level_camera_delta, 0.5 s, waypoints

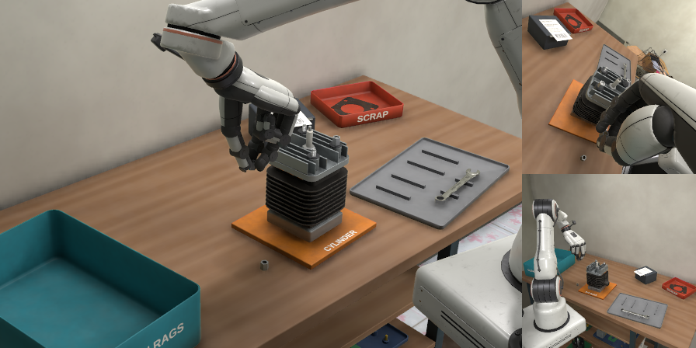R 1 697 1291, -1 100 -1, 78 1 63, 1, tips 22 55 176, 34 77 178, 9 77 178, -14 60 80, -31 59 73. Base. Camera 904, 1 49 87, 100 -2 0

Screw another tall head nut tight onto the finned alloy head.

R541457567500494499499t501507498i498494498m500496498r500500500l501500500 B500500500
